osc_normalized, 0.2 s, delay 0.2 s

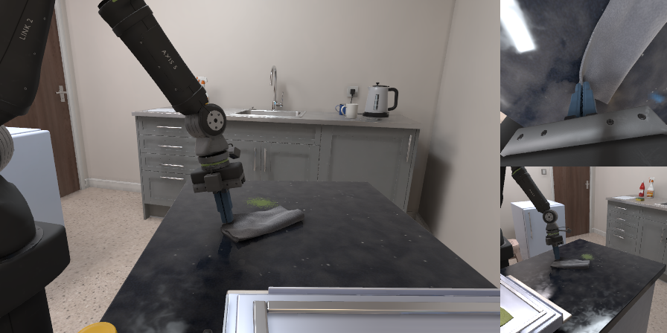R 374 272 30, 21 1 -98, 98 5 21, 2. Camera 578 -343 329, -23 94 -27, 97 24 2

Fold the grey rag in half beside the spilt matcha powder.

[0.016, 0.001, -0.044, 0.004, 0.006, -0.001, 0.99]
